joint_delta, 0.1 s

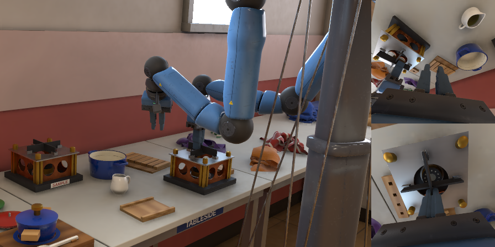R joints -44 22 78 0 -99 21, 434 121 134, 0 0 -100, -38 93 0, 3. L joints 29 -7 128 23 -107 -53, 406 298 228, 35 -24 -91, 56 83 0, 17. Torso joints 781. Base. Camera -1047 978 613, 86 -46 -23, -46 -89 7

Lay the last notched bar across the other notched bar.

R500500492500508500497 B500500500
